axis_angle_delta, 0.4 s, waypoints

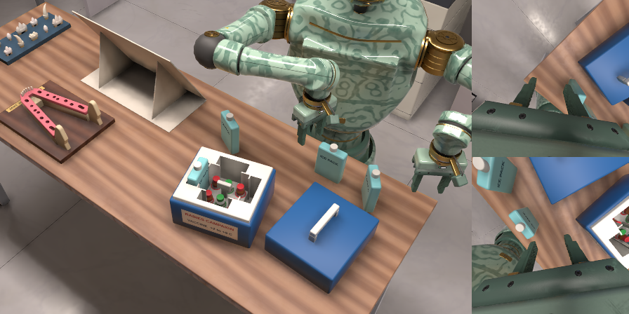R 423 -38 198, 0 0 -100, 83 -56 0, 54. L 484 280 184, -1 0 -100, 27 -96 0, 54. Base. Camera 1401 95 1215, -62 -22 -75, -34 94 0

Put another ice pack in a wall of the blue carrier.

right position: -4.3 6.7 -3.0; rotation: 0.00 0.00 1.00 15.9
left position: 0.0 0.0 0.0
base: 0.0 0.0 0.0
